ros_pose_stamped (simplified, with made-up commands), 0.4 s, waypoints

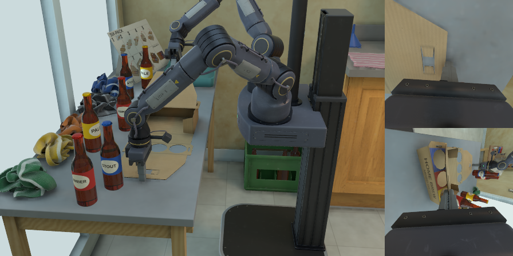R 461 -120 188, 3 75 -66, 1 66 75, 1. L 477 434 13, 0 1 -100, 2 100 1, 0. Base. Camera 177 1523 719, 11 -90 -43, -99 -12 -1
right_pose: {position: {x: 0.4611, y: -0.1203, z: 0.1879}, orientation: {x: 0.012, y: 0.911, z: 0.411, w: 0.010}}
right_gripper: {position: 0.0009}
left_pose: {position: {x: 0.4766, y: 0.4341, z: 0.0131}, orientation: {x: -0.010, y: -1.000, z: -0.004, w: 0.000}}
left_gripper: {position: 0.0000}
base: {forward: 0.0000, left: 0.0000, turn_left: 0.000}

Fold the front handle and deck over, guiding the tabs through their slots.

right_pose: {position: {x: 0.4609, y: -0.1191, z: 0.1849}, orientation: {x: 0.012, y: 0.914, z: 0.406, w: 0.009}}
right_gripper: {position: 0.0000}
left_pose: {position: {x: 0.4765, y: 0.4203, z: 0.0677}, orientation: {x: -0.013, y: -0.997, z: 0.073, w: -0.001}}
